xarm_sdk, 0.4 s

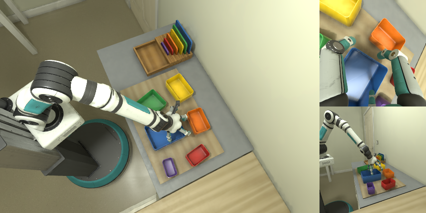R 507 -436 117, 47 -16 -87, -56 -81 -15, 155, tips 0 -74 147, 30 -9 147, 44 61 147, -66 84 137, -101 -29 138. Base. Camera 227 -546 1104, 26 23 -94, 71 -71 2
arm.set_servo_cartesian([507.3, -435.5, 117.1, -169.9, -28.5, -39.4])
arm.set_gripper_position(832)
arm.move_thumb(0.0, -73.9, 146.9)
arm.move_index(29.5, -9.4, 146.7)
arm.move_middle(44.4, 61.0, 146.6)
arm.move_ring(-65.5, 84.5, 137.5)
arm.move_little(-100.7, -28.8, 137.5)
base.move(0.0, 0.0, 0.0)

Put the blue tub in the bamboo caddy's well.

arm.set_servo_cartesian([509.9, -430.5, 162.1, -169.8, -28.4, -38.5])
arm.set_gripper_position(850)
arm.move_thumb(0.0, -73.8, 146.9)
arm.move_index(29.2, -9.3, 146.6)
arm.move_middle(43.9, 60.4, 147.0)
arm.move_ring(-63.9, 98.3, 128.9)
arm.move_little(-108.0, -41.9, 130.0)
base.move(0.1, -0.1, 0.0)
